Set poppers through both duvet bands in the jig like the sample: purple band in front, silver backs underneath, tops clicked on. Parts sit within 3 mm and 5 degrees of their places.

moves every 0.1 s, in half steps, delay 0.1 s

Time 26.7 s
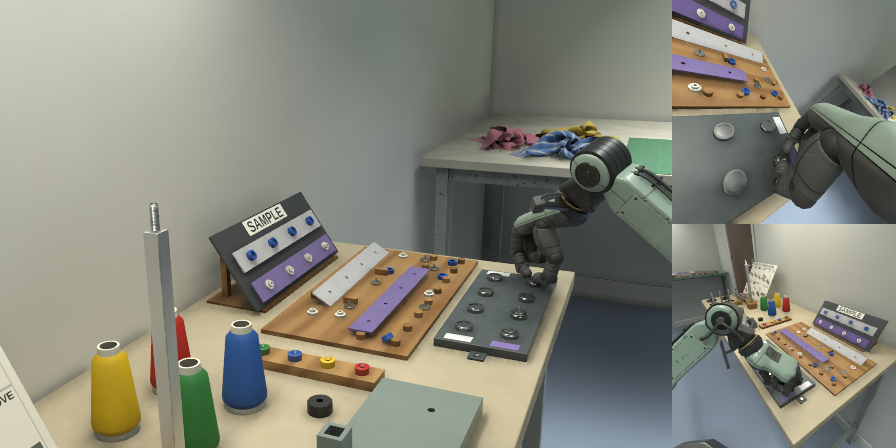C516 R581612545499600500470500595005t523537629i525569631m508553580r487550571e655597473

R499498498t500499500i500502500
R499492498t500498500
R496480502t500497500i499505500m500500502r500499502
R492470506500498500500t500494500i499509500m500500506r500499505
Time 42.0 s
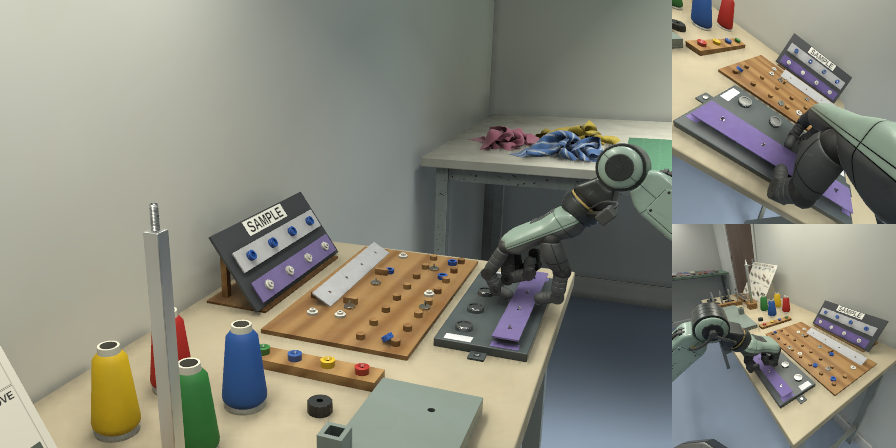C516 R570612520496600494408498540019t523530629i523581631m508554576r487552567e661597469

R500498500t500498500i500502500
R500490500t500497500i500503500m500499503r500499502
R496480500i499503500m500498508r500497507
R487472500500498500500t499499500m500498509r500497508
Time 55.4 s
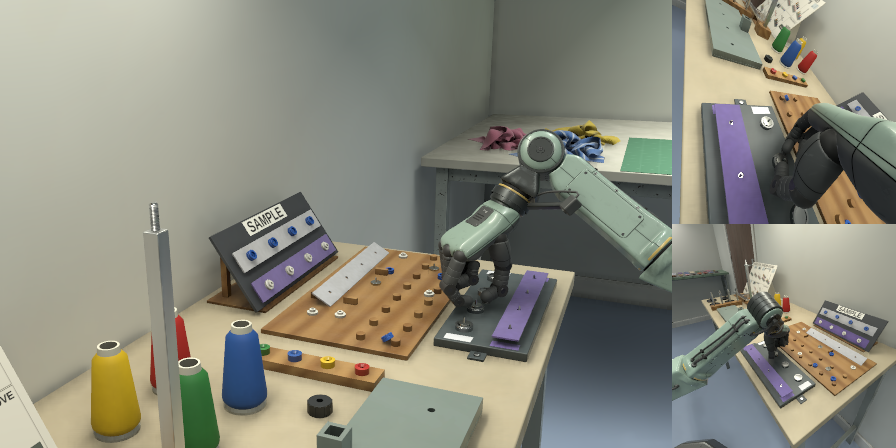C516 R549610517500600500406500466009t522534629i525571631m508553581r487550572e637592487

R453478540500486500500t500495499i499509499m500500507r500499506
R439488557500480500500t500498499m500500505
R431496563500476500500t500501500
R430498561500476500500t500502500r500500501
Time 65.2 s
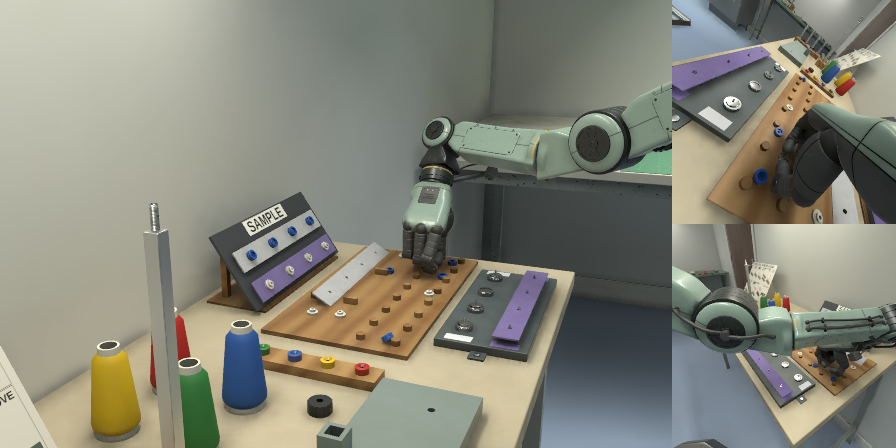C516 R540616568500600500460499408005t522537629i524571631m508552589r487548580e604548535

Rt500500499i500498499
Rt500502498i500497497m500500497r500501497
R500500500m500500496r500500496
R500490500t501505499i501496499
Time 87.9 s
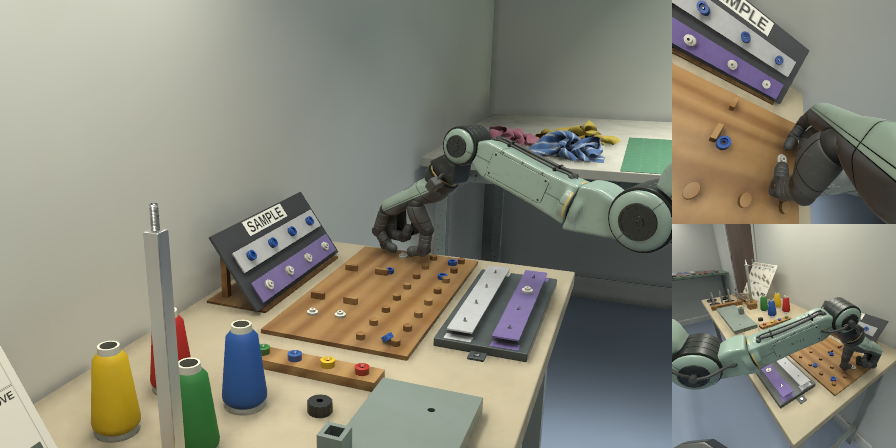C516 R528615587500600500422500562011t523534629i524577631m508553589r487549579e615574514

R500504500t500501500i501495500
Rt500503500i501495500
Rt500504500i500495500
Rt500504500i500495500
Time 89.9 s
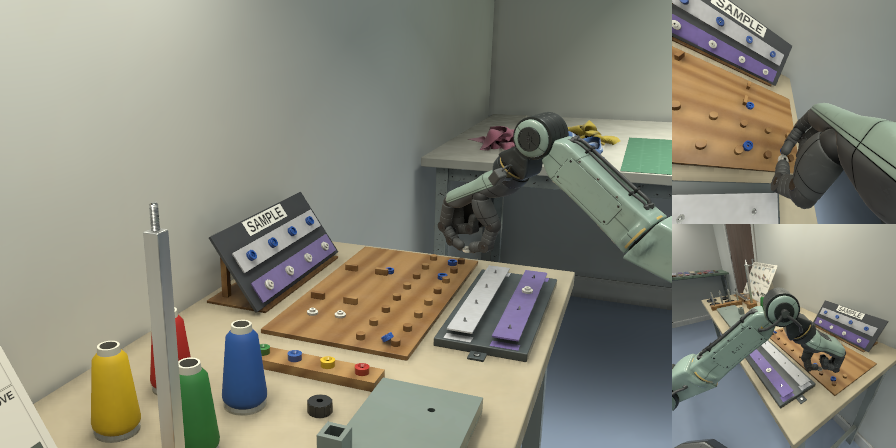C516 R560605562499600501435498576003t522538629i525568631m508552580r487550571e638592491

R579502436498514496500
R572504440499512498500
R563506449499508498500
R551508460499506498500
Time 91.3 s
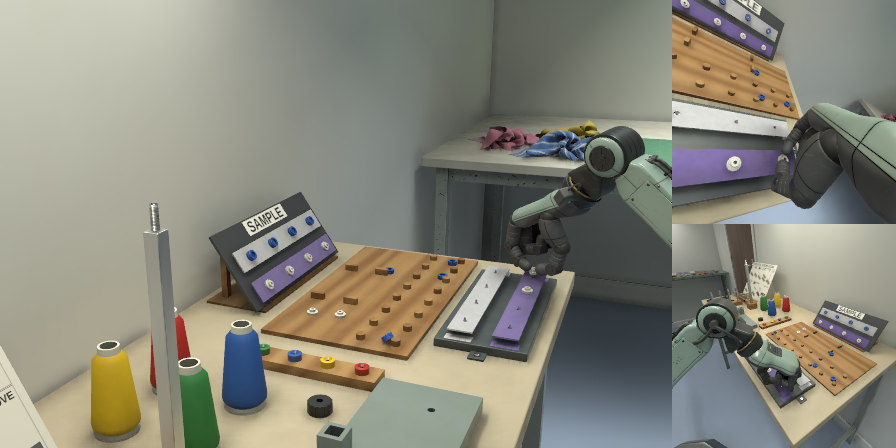C516 R581609545500600500445500583003t522538629i525568631m508552580r487550571e655597474

R500506500
R500506500
R500506500
hold
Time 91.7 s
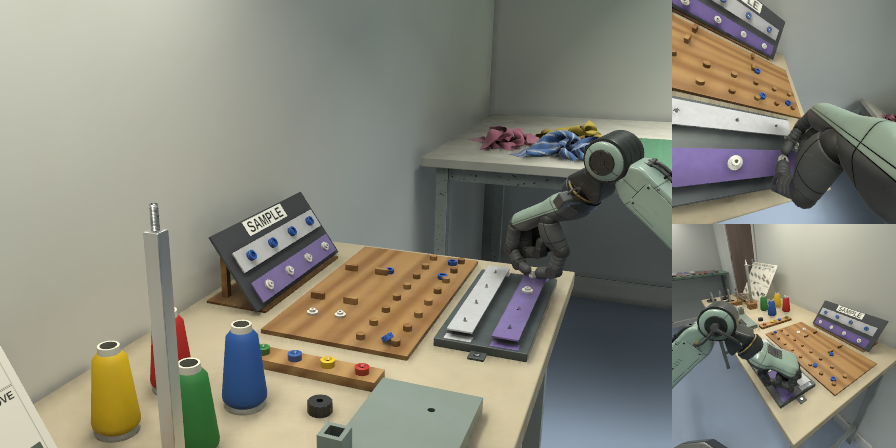C516 R581610545500600500445500583003t522538629i525568631m508552580r487550571e656597473

hold
R500502500t501503499i501496498
Rt500501500i500499500
Rt500499500i500501500
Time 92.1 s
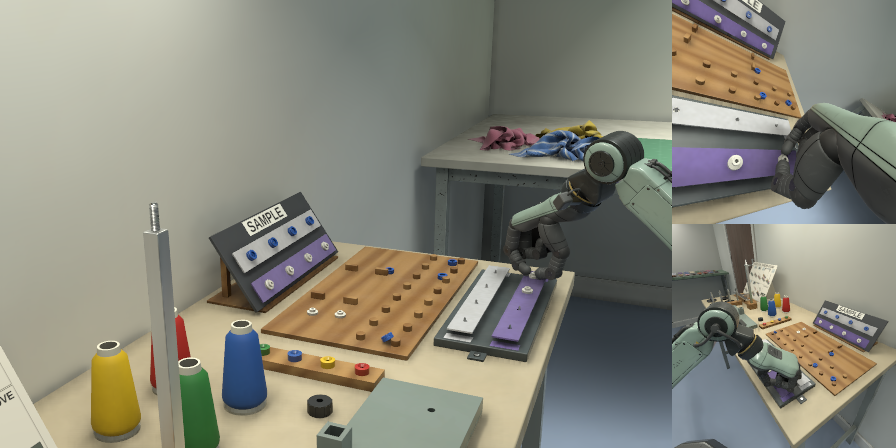C516 R581610545500600500445500583003t522537629i525567631m508552580r487550571e656597473

R500500500
R500496500t500498500i500502500
R498492501i500502500
R496484505t500496500i499508500m500500504r500499504
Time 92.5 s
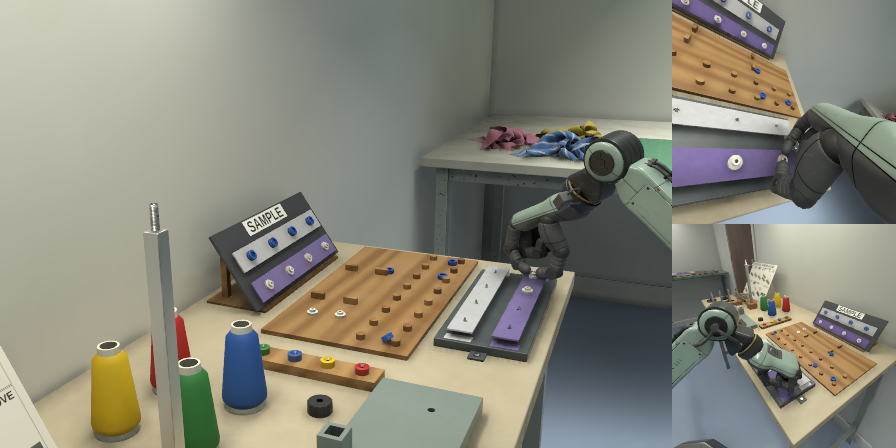C516 R581610545500600500445500583006t522536629i525569631m508552580r487550571e656597473

R489476510t500494500i498510499m500500507r500499506
R476478524501502502500t500492500i498512499m499500507r500499506
R463486537500506500500t500495500m499500505r500500504
R451494553500510500500t500498500r500500503
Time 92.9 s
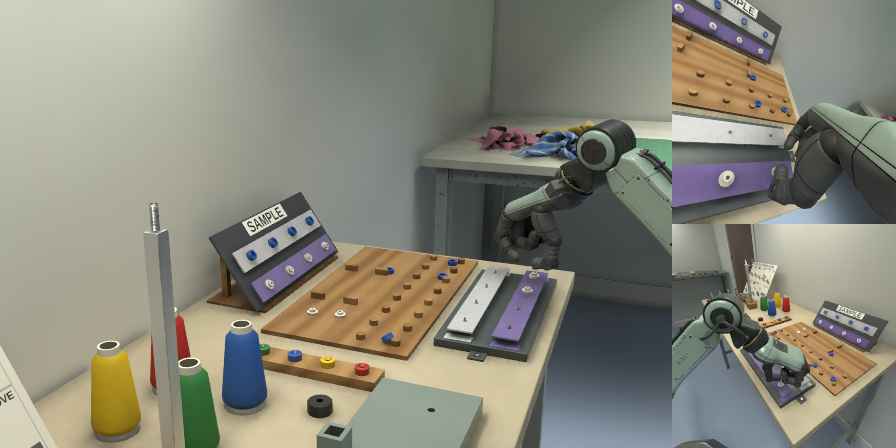C516 R577606549500600500446500584019t522529629i523581631m508552587r487548577e652596477

R441498560500512500500t500501500i500501500
R437498565500514500500t500502500
R435498566501514502500
R439500564501514502500
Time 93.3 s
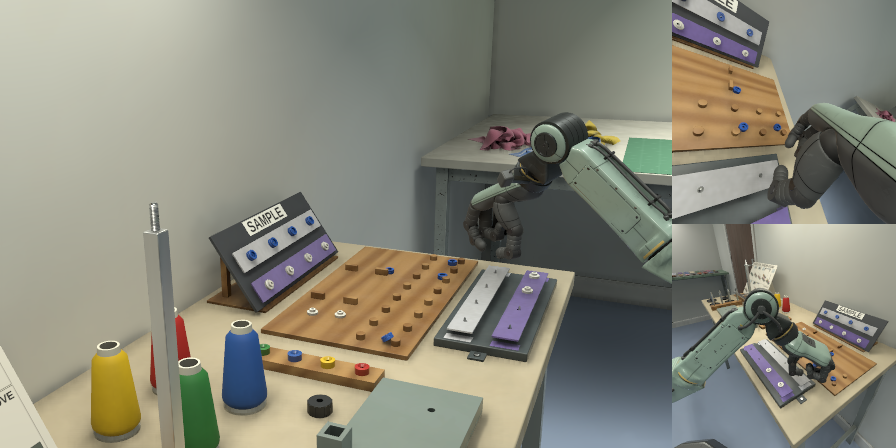C516 R564605562500600499454501589019t522529629i523583631m507552589r487549580e639593488

R443502559501514502500m500500501
R453506547501510502500
R466514534503506501500
R482520521503504501500
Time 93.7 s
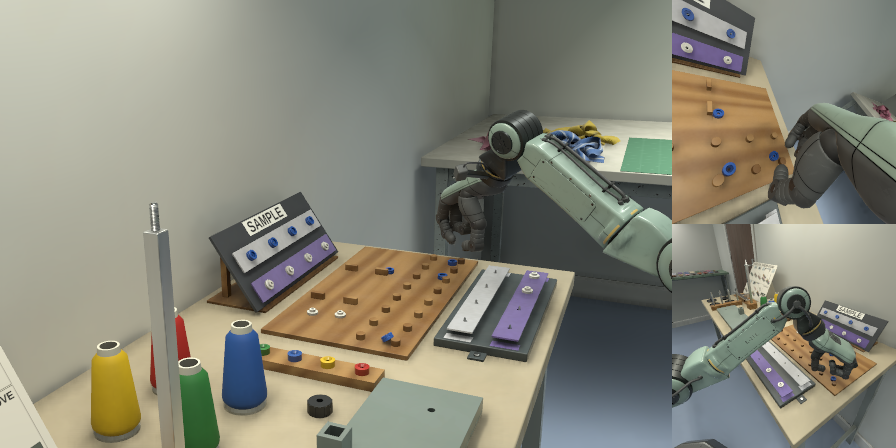C516 R552607575500600499462501592018t522530629i523583631m507552590r487549580e626586499

R491520509501504502500
R498514501
hold
hold
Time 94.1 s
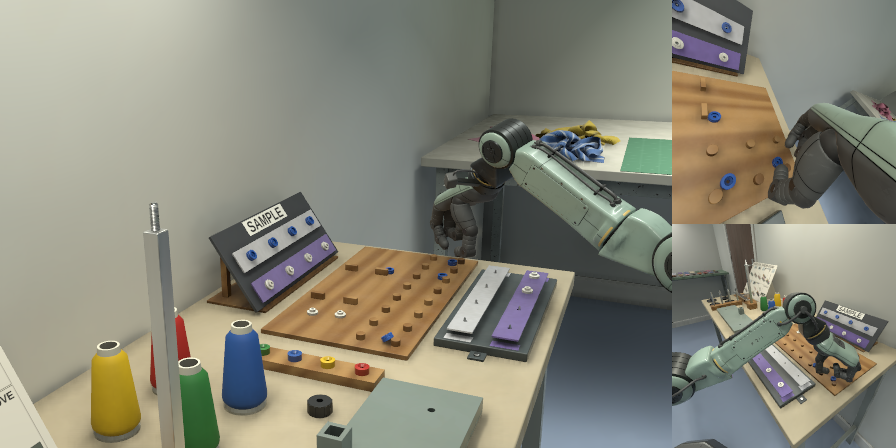C516 R551610576500600499464501593018t522530629i523583631m507552590r487549580e626586499

hold
hold
R499510503t500503500i500496500
R499520503t500505500i500495500
R501520502i500495500
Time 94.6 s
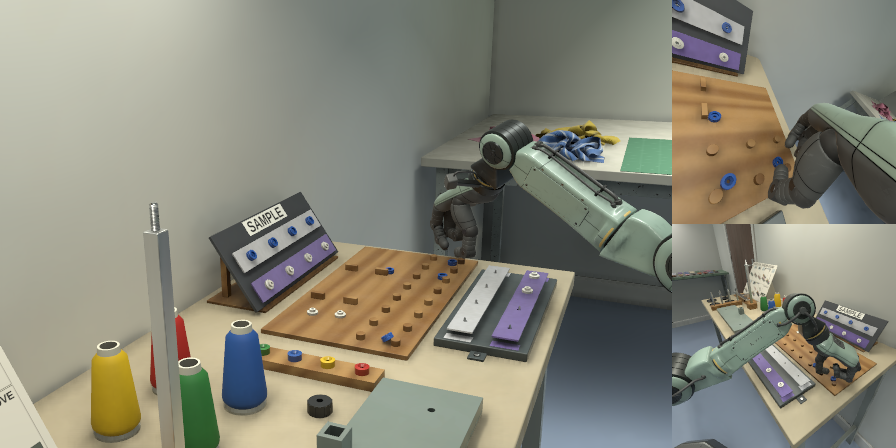C516 R550611576500600500463500593018t522530629i523582631m507552590r487549580e626586498

R500514500i500495500
R500510500i500495500
R500506500t500501500i500495500
Rt500502500i500495500
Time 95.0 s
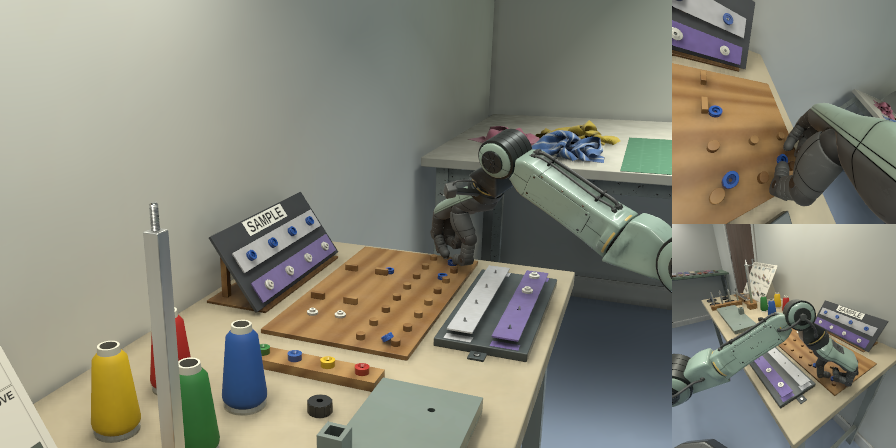C516 R550614576500600499464500593010t522535629i523576631m508552590r487549580e627587498

Rt501503500i501495500
Rt501504500i501494500
Rt500504500i501494500
Ri501494500
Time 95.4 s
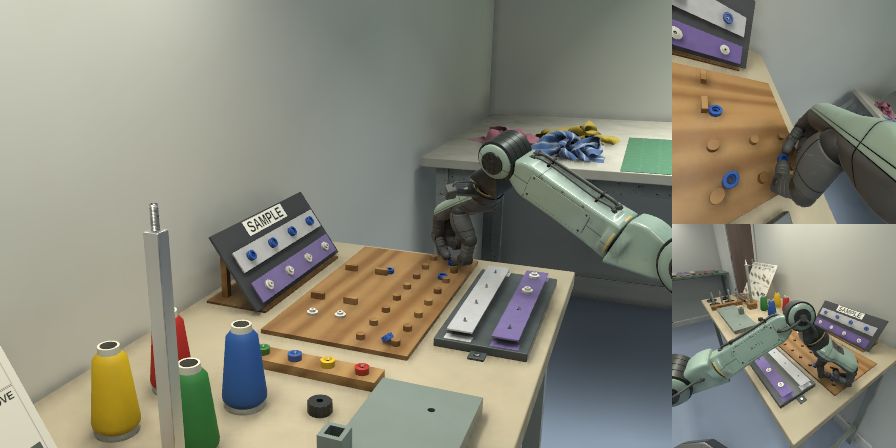C516 R550615576500600500464500593003t523538629i525569631m508552590r487549580e627587498

Rt500500499i500498499m500500499
R500500500t500501498i500497497m500500497r500500497
R500490500i500498497m500500496r500500496
R501478497t500506498i501496498m500500496
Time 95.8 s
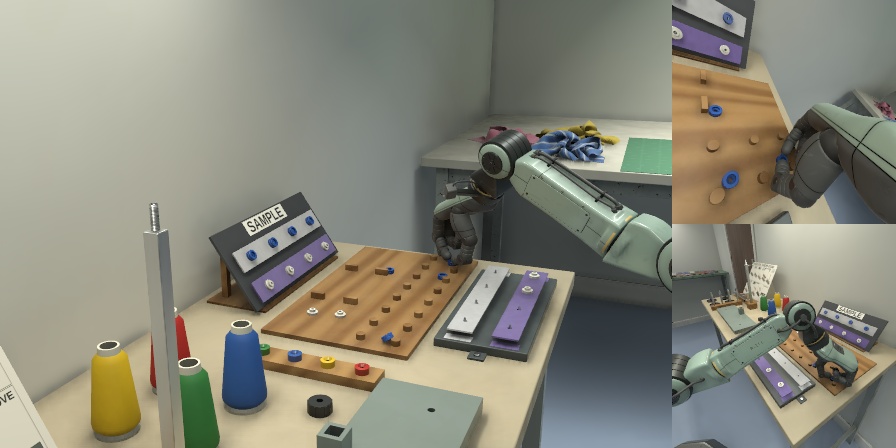C516 R550614576500600500464500593003t522537629i525568631m508552589r487549579e627587498

R506464490500498500500m500500496r500500497
R512458480500496500500m500500496r500500497
R526468459500494500500t500504498m500500496r500500497
R538482439502492499500
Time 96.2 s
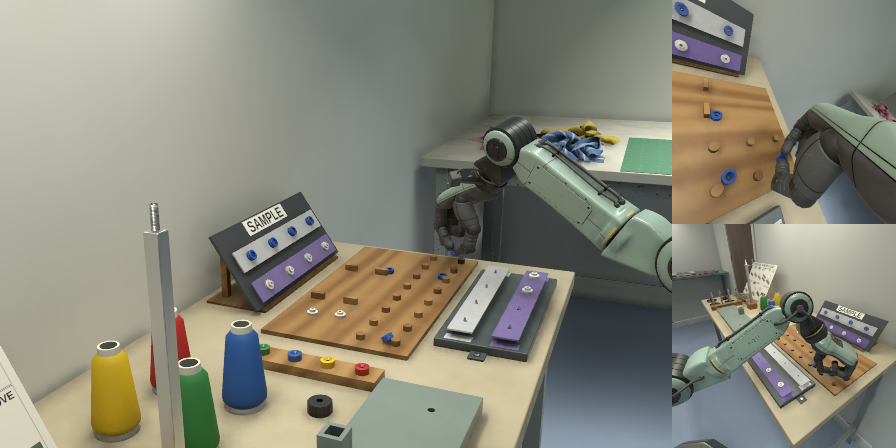C516 R552608574499600500462500593003t523538629i525568631m508552583r487549574e627587498

R543494430502492499500t500504498i500495498m500501498r500501498
R543500430499492498500
R536504440499492498500
R530506453499494498500
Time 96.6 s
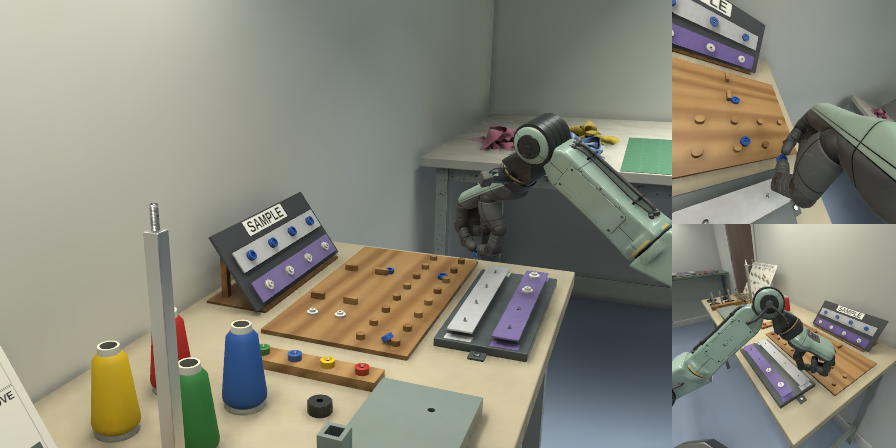C516 R561605560499600501457499590003t523538629i524568632m508553580r487549572e636592489

R521510467
R512512480497498499500
R504508491
Rm500500501
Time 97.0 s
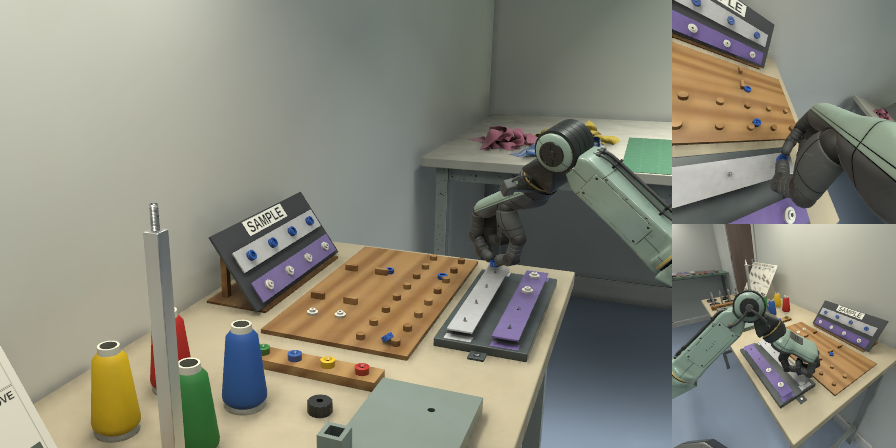C516 R565607552500600501454499589003t523538629i524568632m508553580r487550571e642594483

Rt500504499r500500501
hold
Rm500500501
hold
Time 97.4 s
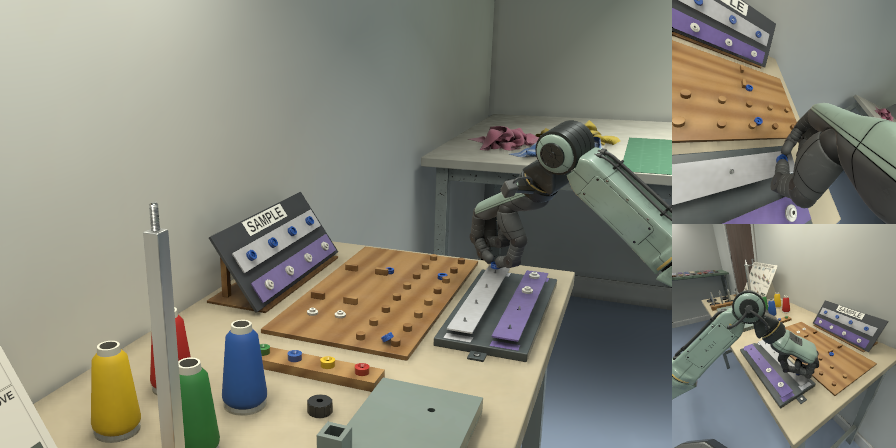C516 R565607552500600500454500589003t522538630i524568632m508553581r487550572e642594483

hold
R501504502
R503508501
R503508501
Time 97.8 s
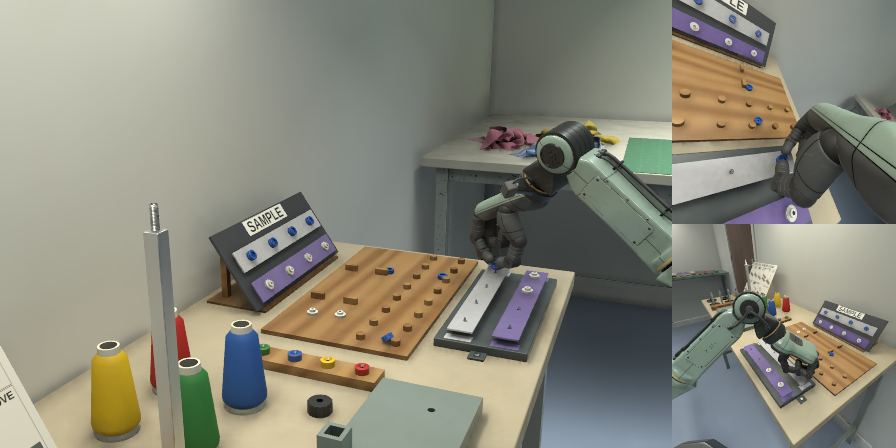C516 R566608552500600500454500589003t522538630i524568632m508553581r487550572e643594483

R500506500
R500506500
R500506500
hold
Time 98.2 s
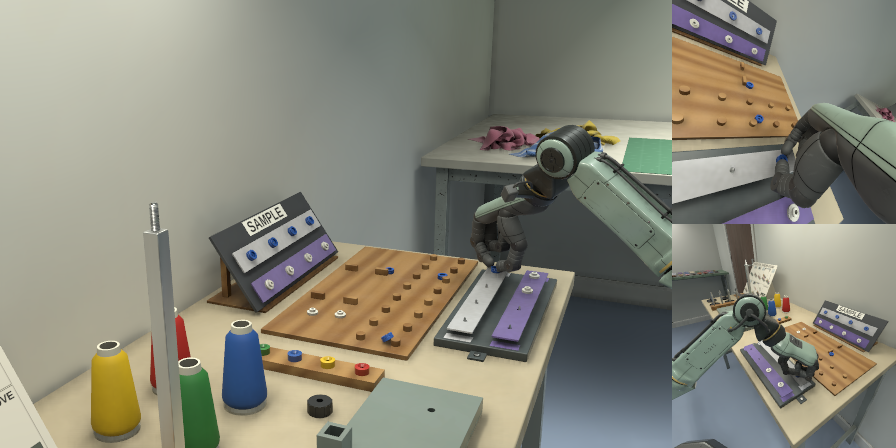C516 R566609552500600500454500589003t522538630i524568632m508553581r487550572e643594482

hold
hold
R500502500t500503498i501497498
R500504500t500501499i500499499
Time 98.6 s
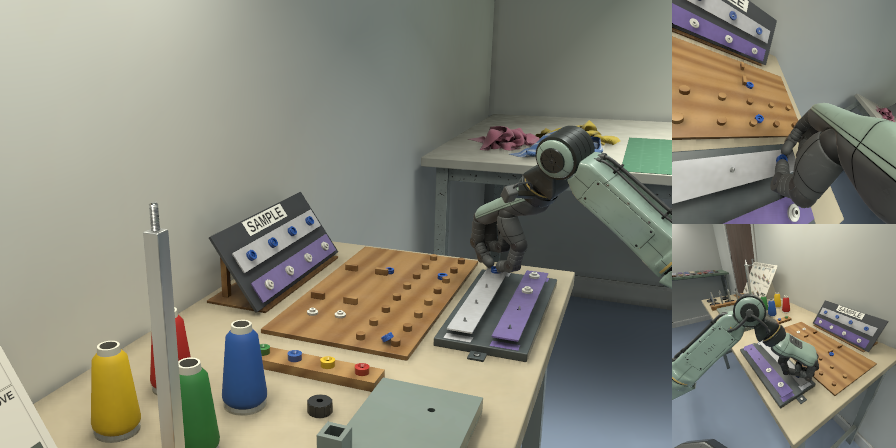C516 R566609552500600500454500589003t522538630i524568632m508553581r487550572e643594482

R500502500t500499500i500501500
R500500500
R500496500i500501500
R498492501t500498500i500502500
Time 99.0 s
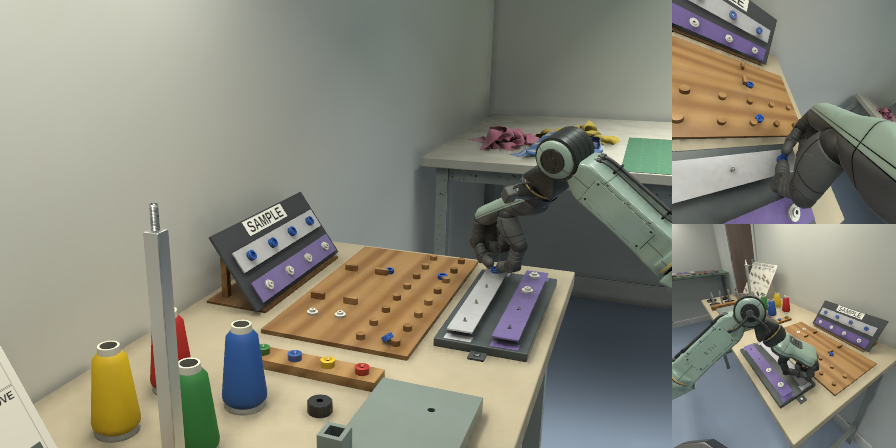C516 R566610552500600500454500589004t522537629i524568631m508553582r487550572e643594482

R490484503t500497500i499506500m500500502r500499502
R480480506t500494500i499509499m500500503r500499505
R461484511500498500500t500492500i499511499r500499506
R443490516500496500500t500493501i499509500m500500503
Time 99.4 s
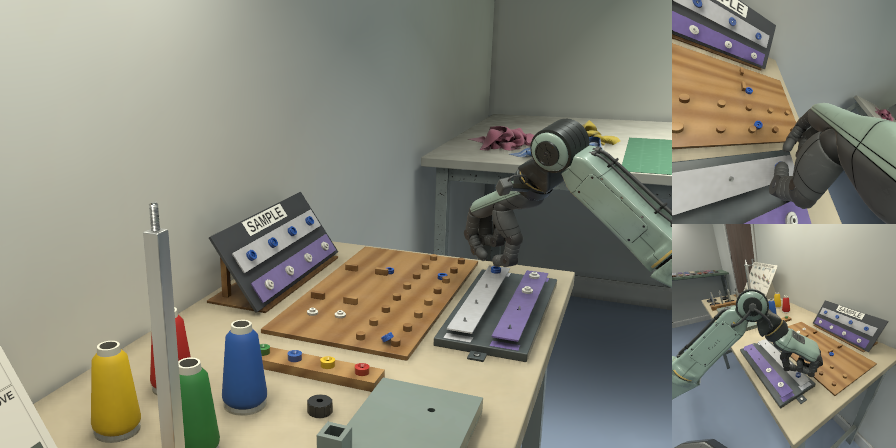C516 R563606553500600500454500589013t522533629i524576631m508553584r487549576e641594484

R423494522500492500500t500497499i499505500m500499505
R411498524500490500500t500501499r500500501
R406500527501490502500t500502499m500500503r500500501
R404500528501490502500
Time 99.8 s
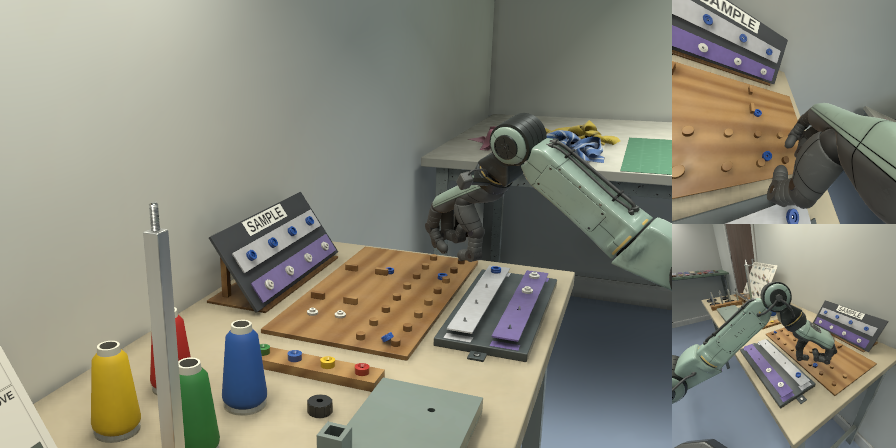C516 R543605559501600500448500585019t522529629i523583631m508552589r487548579e625587493

R407498526501490502500
R414498525501492502500
R429508519501494502500
R447516514501494502500
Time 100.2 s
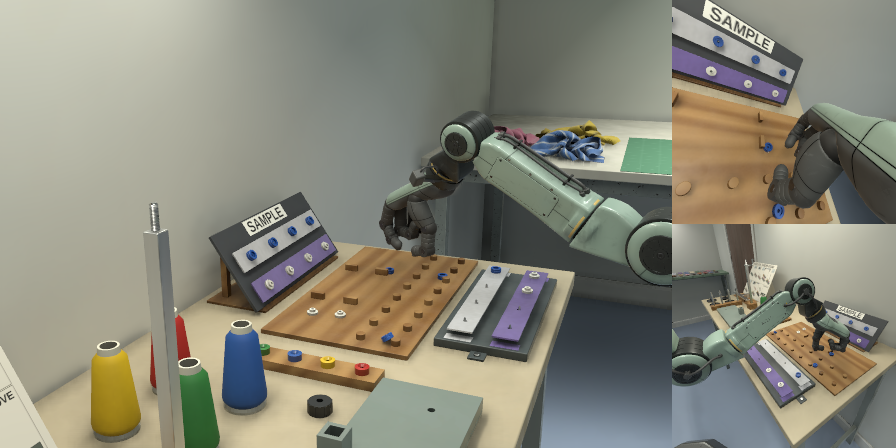C516 R524606564501600500442501582019t522530629i523583631m508553589r487548579e612579500

R468520508
R486520503502498504500
R496514502
hold
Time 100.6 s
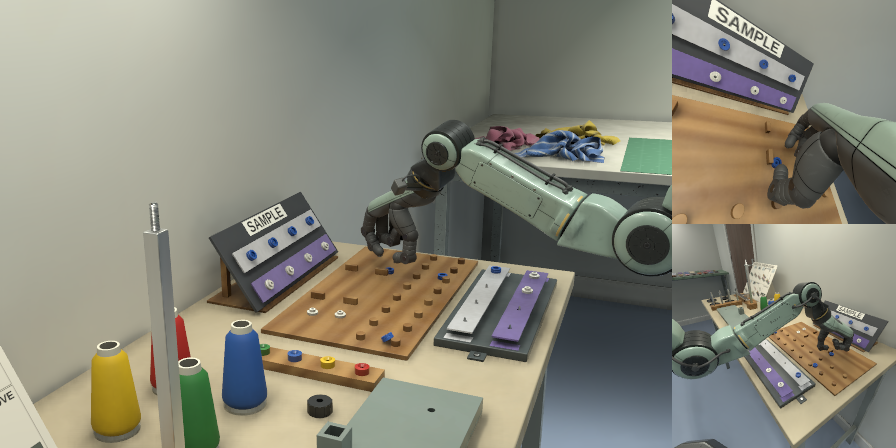C516 R519610565500600500441500581019t522530629i523583631m508553589r487548579e610578500

hold
hold
hold
R500510500t500503500i501496500
R499520498t500505500i501495500
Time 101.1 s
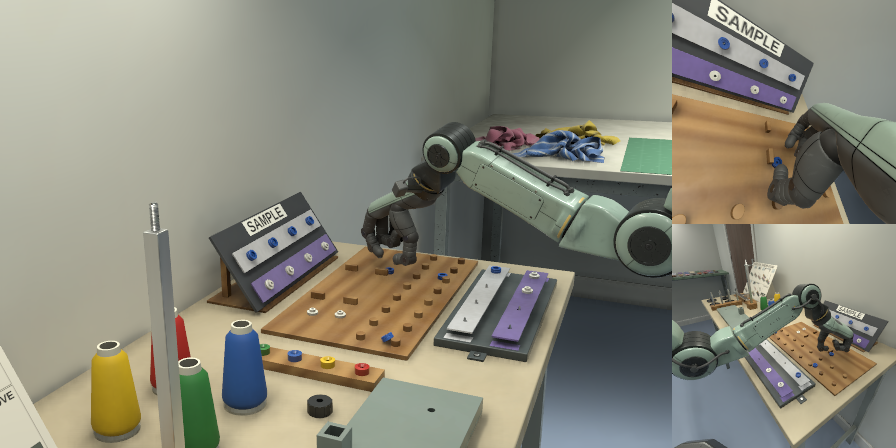C516 R519610566500600501441499581019t522530629i523583631m508553589r487548579e611578500

R499522498i501495500
R500516500i500495500
R500510500t500502500i500495500
R500506500i500495500
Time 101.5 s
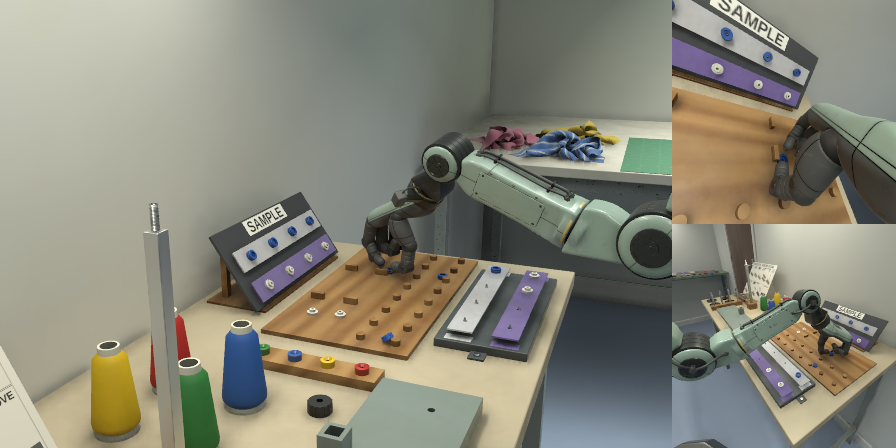C516 R519614565500600500441500581011t522535629i524576631m508553589r487548579e612579500

Rt500503500i501495500
Rt500503500i501495500
Rt500504500i501495500
Ri501495500
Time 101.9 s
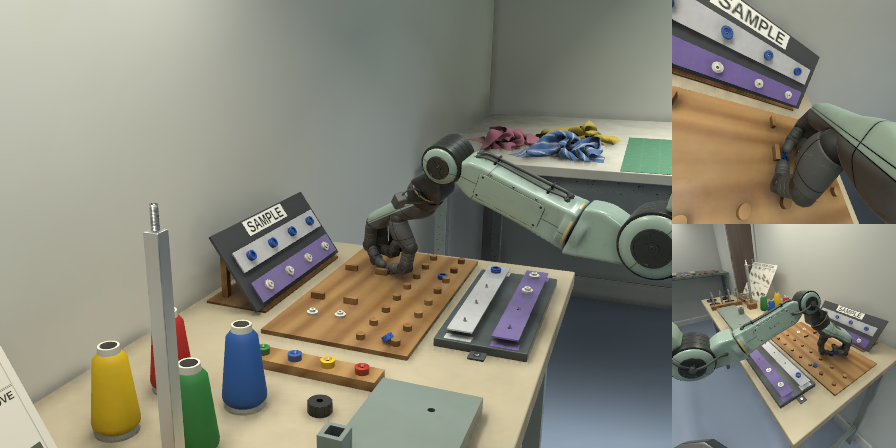C516 R519615565500600500441499581004t522538629i525570631m508553589r487548579e612579500

Rt499500500i500498500
Rt500500499i500498498m500500499r500500499
R500498500t500502498i500497497m500500496r500500497
R502488499t501504498i501496498r500500496
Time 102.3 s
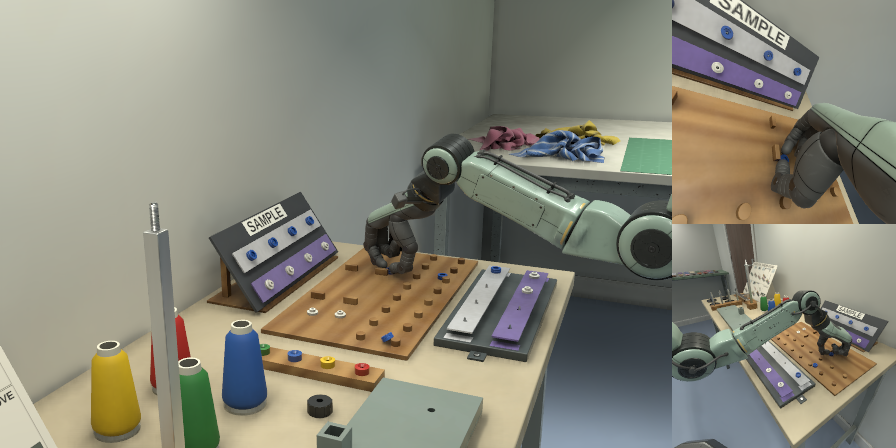C516 R519615565500600500441499581004t522537629i525568631m508553589r487548579e612579500

R504474498500498500500m500500496
R513460491500492500500m500500496r500500497
R524454481500484500500t500504499m500500496r500500497
R544470463499474498500i500496498m500500496r500501497
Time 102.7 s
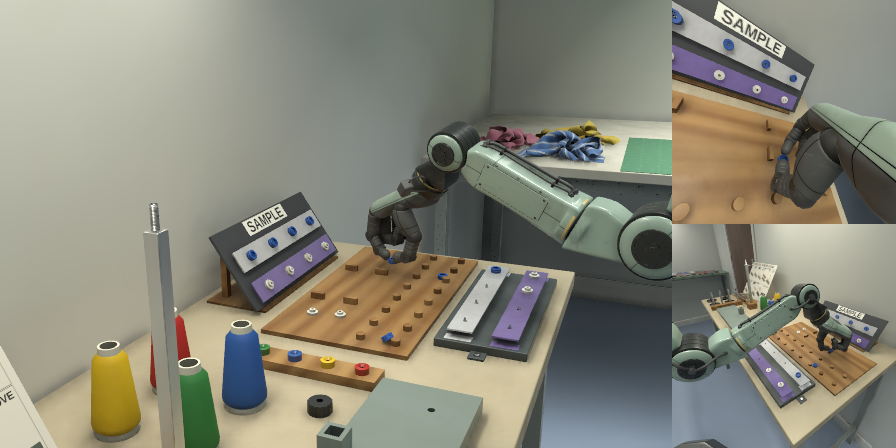C516 R522607563499600501436499577003t523538629i525568631m508553583r487548574e613580499

R560488451499466498500
R564498446499464498500
R562500450497464499500r500501499
R560500451497464499500
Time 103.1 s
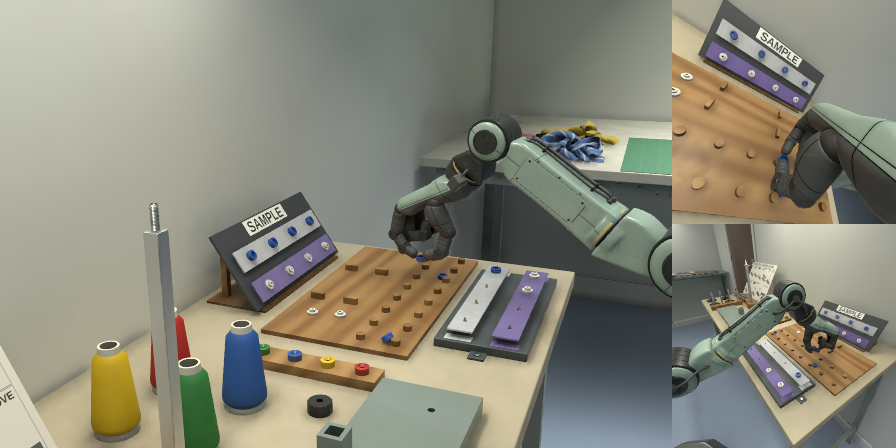C516 R534605554500600501420499560003t523538629i524568631m508553580r487549572e622585495

R560502451499464498500
R563502447499464498500
R563502449497464499500
R559502453497468499500
